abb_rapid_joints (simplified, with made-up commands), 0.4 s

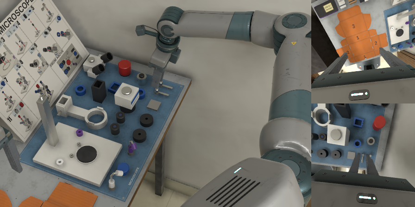R joints 91 75 -104 88 90 -67 2, 585 -602 864, 17 3 -99, 18 -98 0, 23. L joints 98 19 -78 94 -81 104 -103, 589 32 1092, 0 0 -100, 0 -100 0, 128. Torso joints 690. Base. Camera 31 258 1969, 35 -54 -77, -84 -55 0
T_ROB_R: MoveAbsJ [91.0,75.2,-104.3,87.6,90.5,-66.7,2.2], v10, fine, tool0;
T_ROB_R: g_MoveTo 22.6;
T_ROB_L: MoveAbsJ [97.8,18.5,-78.1,94.1,-81.5,103.6,-102.6], v10, fine, tool0;
T_ROB_L: g_MoveTo 128.0;
Set_torso [690.2];
Set_base [0.0,0.0,0.0];

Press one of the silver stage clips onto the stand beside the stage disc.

T_ROB_R: MoveAbsJ [90.8,75.1,-104.9,87.5,90.2,-65.8,2.4], v20, fine, tool0;
T_ROB_L: MoveAbsJ [97.8,18.5,-78.2,94.2,-81.5,103.6,-102.5], v10, fine, tool0;
Set_base [-0.1,0.1,0.0];
